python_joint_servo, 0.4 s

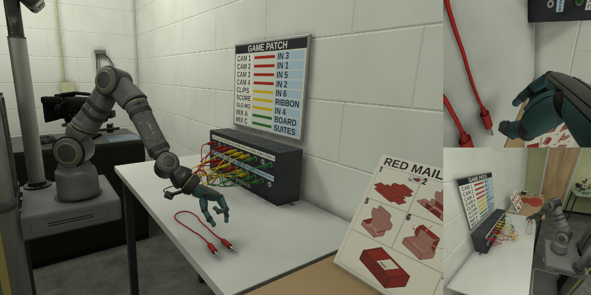R joints 30 28 -27 118 -48 -26 -9, 375 -403 59, 2 -66 -75, 100 3 0, 17, tips 13 19 104, 12 60 105, 6 37 62. Torso joints 535. Base. Camera -21 -1065 459, 50 83 -24, 86 -51 1
arm.servo_j([0.524, 0.495, -0.477, 2.051, -0.844, -0.460, -0.153])
arm.gripper.move(0.017)
arm.move_thumb(0.013, 0.019, 0.104)
arm.move_index(0.012, 0.060, 0.105)
arm.move_middle(0.006, 0.037, 0.062)
torso.move(0.535)
base.move(0.000, 0.000, 0.000)

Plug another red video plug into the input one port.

arm.servo_j([0.556, 0.586, -0.472, 1.992, -0.828, -0.503, -0.154])
arm.move_thumb(0.012, 0.019, 0.104)
arm.move_index(0.012, 0.059, 0.105)
arm.move_middle(0.006, 0.037, 0.063)
